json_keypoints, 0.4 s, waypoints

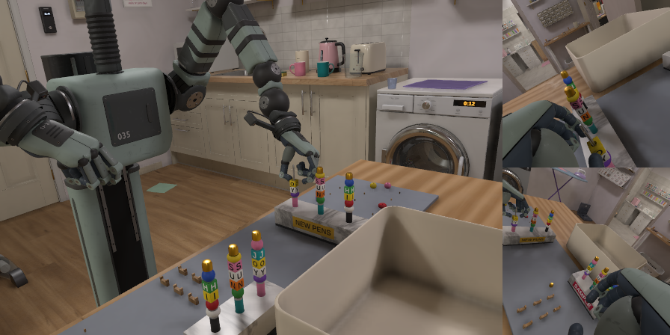R 472 -276 220, -13 32 -94, 91 41 1, 18, tips 14 18 91, 14 61 91, 6 37 62, -8 34 55. L 542 111 104, 7 -40 -91, -100 -9 -3, 14, tips 14 -20 90, 14 -58 92, 6 -36 62, -9 -34 55. Base. Camera 1003 -509 410, -65 69 -32, 74 67 -8
{"right": {"points": [487.8, -313.9, 332.5, 454.4, -283.5, 219.7, 488.8, -267.9, 220.1], "thumb": [13.6, 18.4, 90.6], "index": [13.9, 60.8, 91.4], "middle": [5.5, 36.8, 62.1], "ring": [-8.1, 33.9, 55.1]}, "left": {"points": [534.2, 159.2, 214.0, 525.2, 109.8, 103.7, 559.1, 112.7, 104.9], "thumb": [14.4, -20.5, 90.1], "index": [14.1, -57.9, 91.8], "middle": [5.7, -36.4, 61.9], "ring": [-8.6, -33.8, 55.3]}, "base": [0.0, 0.0, 0.000]}

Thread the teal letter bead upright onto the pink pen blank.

{"right": {"points": [487.9, -312.8, 332.8, 454.6, -282.5, 219.9, 488.9, -267.0, 220.3], "thumb": [13.6, 18.6, 90.6], "index": [13.9, 61.1, 91.2], "middle": [5.5, 36.8, 62.2], "ring": [-8.0, 33.8, 54.9]}, "left": {"points": [609.5, 206.6, 184.3, 594.6, 155.7, 75.3, 628.7, 157.0, 75.4], "thumb": [14.5, -19.9, 90.1], "index": [14.1, -58.3, 91.4], "middle": [5.7, -36.8, 61.8], "ring": [-8.6, -33.8, 55.4]}}
